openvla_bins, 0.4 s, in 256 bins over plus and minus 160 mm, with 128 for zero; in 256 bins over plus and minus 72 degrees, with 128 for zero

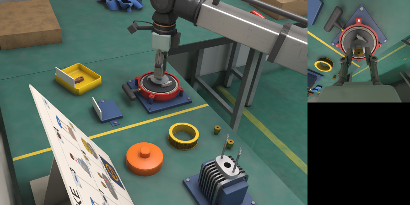R 20 -99 1026, -6 78 62, 27 -58 77, 35. Base. Camera 643, 6 -78 -62

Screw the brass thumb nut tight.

128 128 128 129 112 116 92 128 128 128
